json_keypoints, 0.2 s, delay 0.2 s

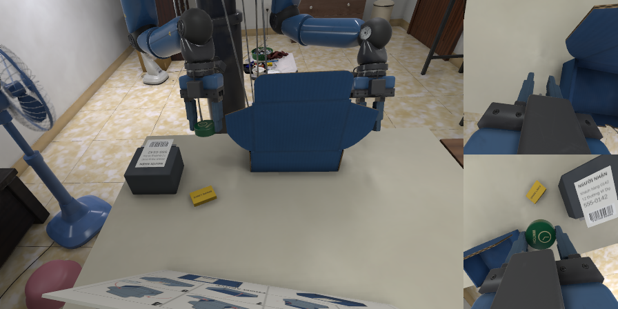R 347 -141 945, 29 -9 -95, -51 -86 -7, 57. L 435 265 897, 49 -17 -86, -31 -95 1, 28. Base. Camera 908 -182 1323, -74 13 -65, 24 97 -8
{"right": {"points": [312.3, -130.3, 1059.2, 366.5, -108.3, 947.6, 327.6, -174.1, 942.1]}, "left": {"points": [375.9, 285.6, 1000.1, 427.0, 242.3, 897.6, 442.1, 288.1, 897.2]}, "base": [0.0, 0.0, 0.000]}

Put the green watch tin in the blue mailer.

{"right": {"points": [312.4, -34.2, 1054.1, 346.5, -6.9, 936.6, 322.5, -74.6, 935.9]}, "left": {"points": [377.0, 285.7, 999.7, 427.9, 242.3, 897.1, 443.1, 288.2, 896.6]}, "base": [0.2, -0.1, 0.000]}
